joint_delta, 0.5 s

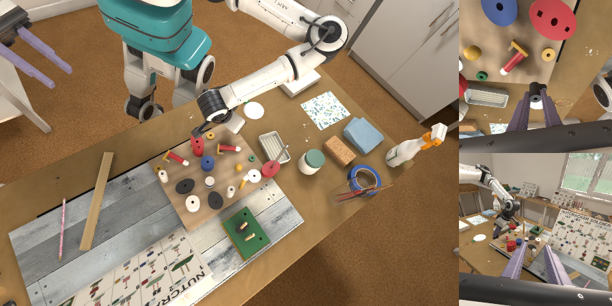R joints 122 39 -130 114 16 22 81, 427 44 337, 6 91 -40, 100 -6 0, 40. L joints 61 86 -88 125 -94 96 27, 184 404 86, -48 11 -87, -24 -97 1, 24. Torso joints 357. Base. Camera 635 518 801, -43 -9 -90, -43 90 11

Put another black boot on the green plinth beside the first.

R501500500500500500501500 L621439570417462688196476 B500500500
